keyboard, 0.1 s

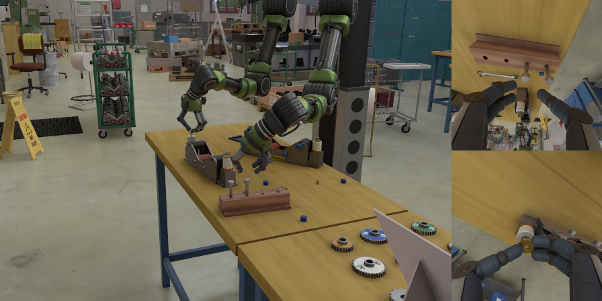R -137 473 1736, -2 100 2, 85 2 -53, 11, tips 0 -14 129, 12 14 131, -12 14 131. L 67 451 1250, -16 86 48, -95 0 -32, 32, tips 0 25 145, 12 -24 147, -12 -24 146. Base. Camera 595, 0 30 95, 100 0 0

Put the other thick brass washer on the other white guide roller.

R> a1 f2 w1 x11 L> a1 f10 w2 x1
